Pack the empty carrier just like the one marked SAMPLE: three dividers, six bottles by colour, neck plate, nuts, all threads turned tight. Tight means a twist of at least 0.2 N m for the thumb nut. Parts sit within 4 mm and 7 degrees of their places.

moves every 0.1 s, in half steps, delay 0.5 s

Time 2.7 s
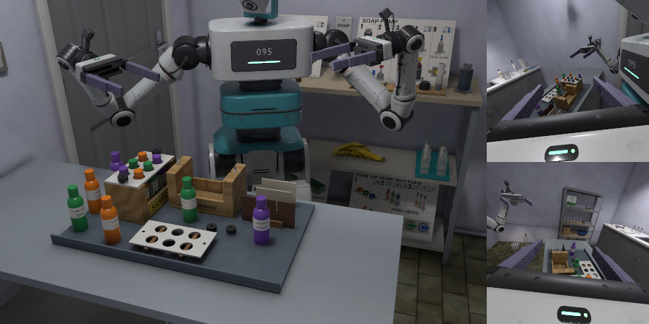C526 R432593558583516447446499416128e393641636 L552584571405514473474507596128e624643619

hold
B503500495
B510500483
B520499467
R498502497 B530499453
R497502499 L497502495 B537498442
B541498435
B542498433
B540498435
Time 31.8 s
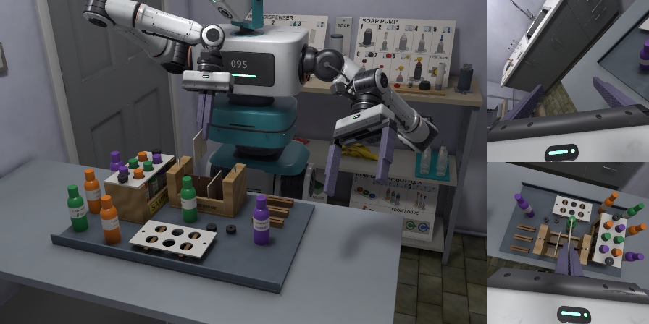C526 R470626539486588454404500529002e408546578 L554621464474557422439553560128e617630552

R500518500502500499500
R499536498
R499542498
R500544500
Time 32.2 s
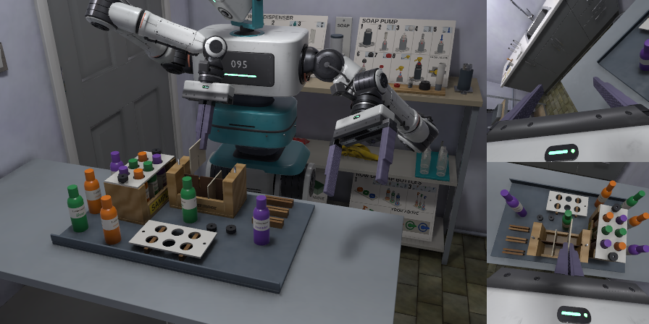C526 R469632539483588455406500534002e410548575 L554621464474557422439553560128e617630552

R500544500
R500540500e511514484
R500530500
R501524502
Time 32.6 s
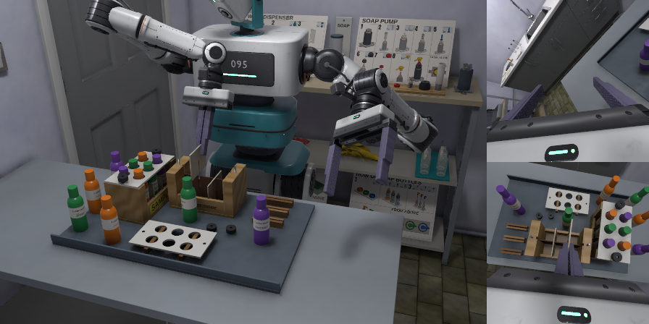C526 R469638539484588456406500534002e410550574 L554621464474557422439553560128e617630552

R501528502
R500534500
R500538500
R500534500
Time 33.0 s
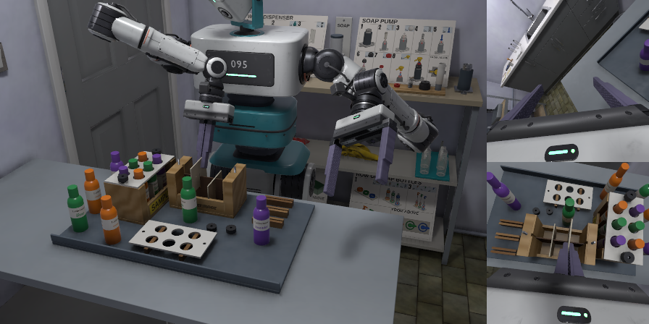C526 R469647539484588456406500534002e412554569 L554621464474557422439553560128e617630552

R500518500
hold
R500500500
hold
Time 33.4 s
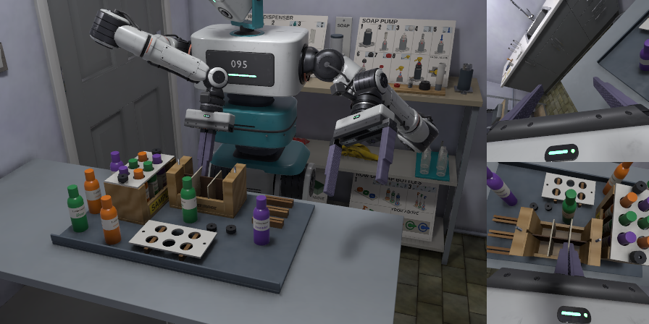C526 R469654539484588456406500534002e414558566 L554621464474557422439553560128e617630552

R500500500500500500514
hold
hold
hold
hold
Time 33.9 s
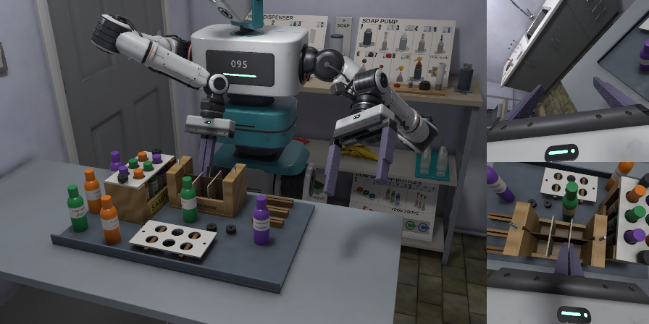C526 R469657539484588456406500534002e415561564 L554621464474557422439553560128e617630552

hold
R500478500500500500526
R499454498e490468522
R499432494500494500500e478458537
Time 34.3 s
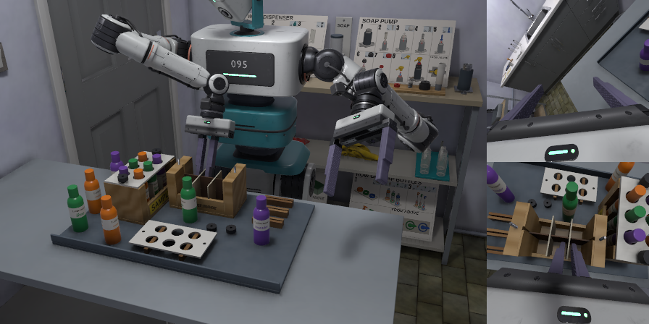C526 R469657539484588456406500534016e415561564 L554621464474557422439553560128e617630552

R498422485502488499500e466462545
R491432463502478499500
R485450439500470500500
R483462423500466500500
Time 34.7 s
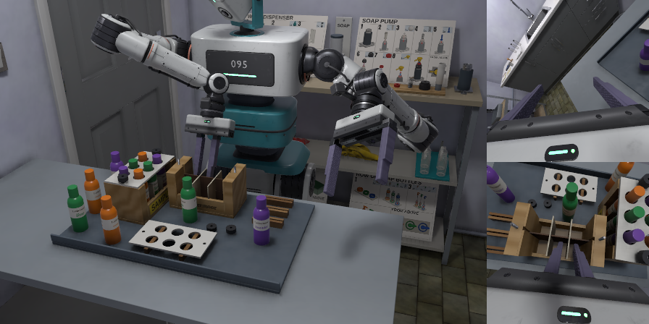C526 R469655539484588456406500534037e415560565 L554621464474557422439553560128e617630552

R481468417500466500500
R481472420498466501500
R483482428498466501500
R489506453498476501500e488516503
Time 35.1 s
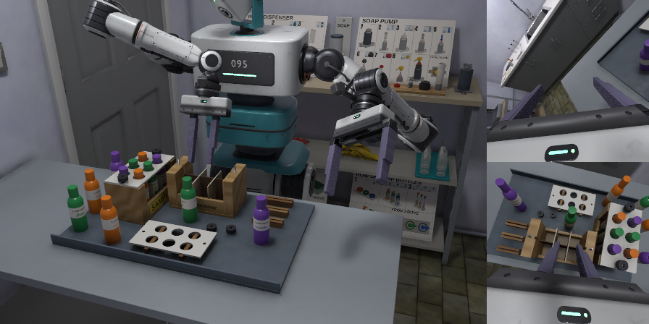C526 R469640535489588455403500524042e407552574 L554621464474557422439553560128e617630552

R494528480498488501500e495516496
R500522496e497514495
R500508500500498500500e500500500
Re500500500
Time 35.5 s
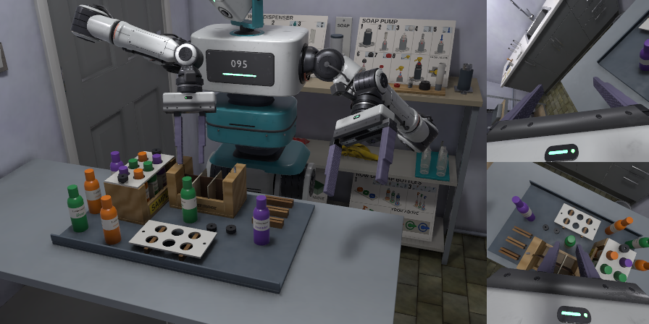C526 R464632518500589454400500499042e397557579 L554621464474557422439553560128e617630552

hold
hold
R501516502
R499532503497500499500
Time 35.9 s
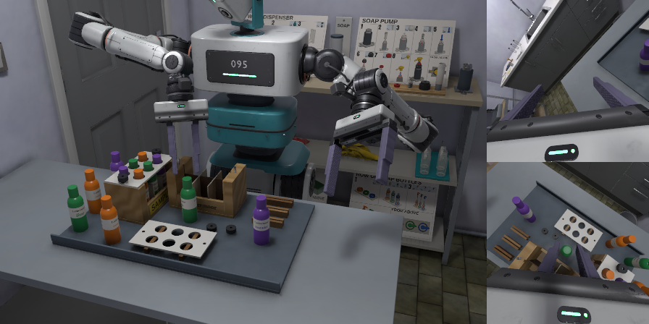C526 R463635511505588454401499487042e395561579 L554621464474557422439553560128e617630552

R499536503
R500530500500502500460
R502518499500500500460
R500506500500500500460
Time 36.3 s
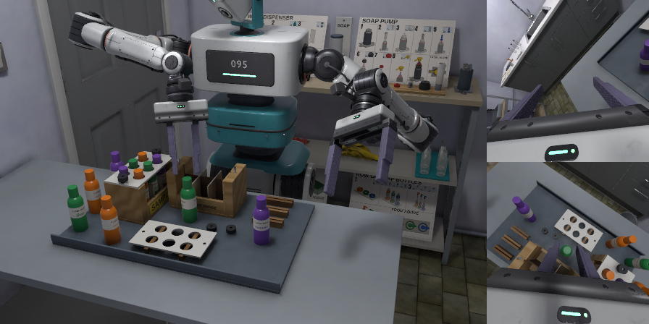C526 R463635511506589454401500487042e395561579 L554621464474557422439553560128e617630552

R498502501500500500469
hold
hold
hold
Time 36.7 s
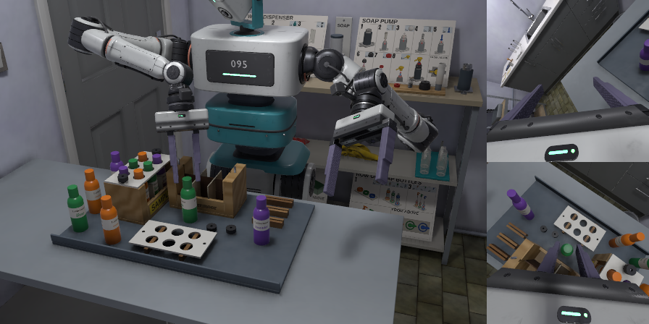C526 R463643512506588453401500487042e395564577 L554621464474557422439553560128e617630552

hold
hold
R500480500
R500454500e505472511
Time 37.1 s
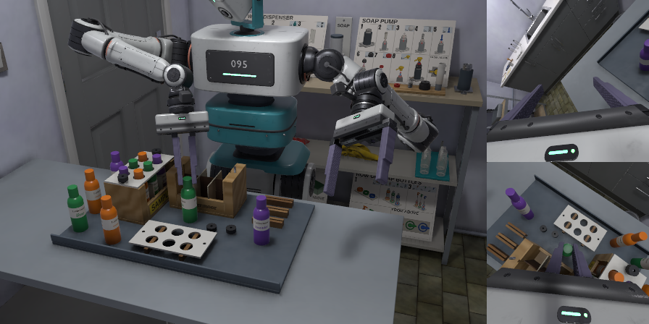C526 R463643511506588453401500487022e395565577 L554621464474557422439553560128e617630552

R503424501
R504408507498498501500
R513404520
R523412537500496500500
R534438559501494502500e510460524
R541466569500494500500e513464520
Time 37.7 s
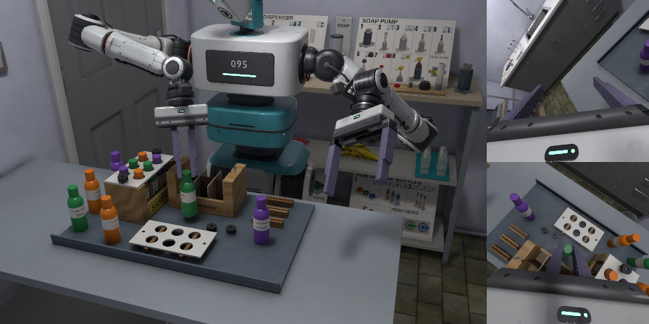C526 R463637512506588453401500487022e395562579 L554621464474557422439553560128e617630552

R528504549
R512530519
R502526503
R500508500
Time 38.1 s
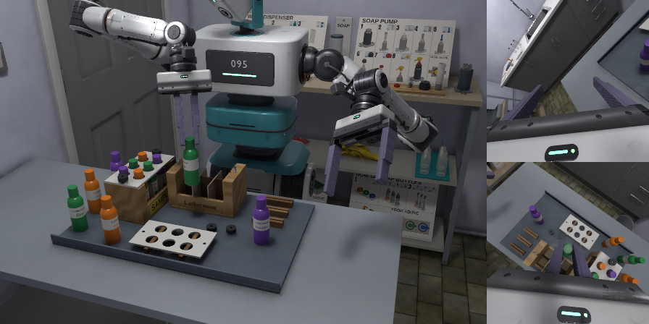C526 R467617518507588453401499484022e396554584 L554621464474557422439553560128e617630552

hold
hold
R499516498
R499532498501500497500
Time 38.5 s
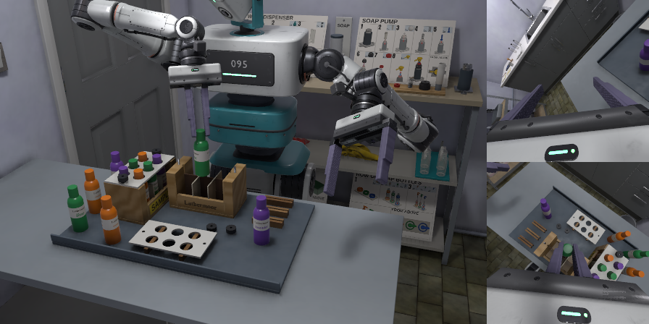C526 R472618527508588453402499483022e397550586 L554621464474557422439553560128e617630552

R500544500
R498552501
R501564502
R501570502e502524477
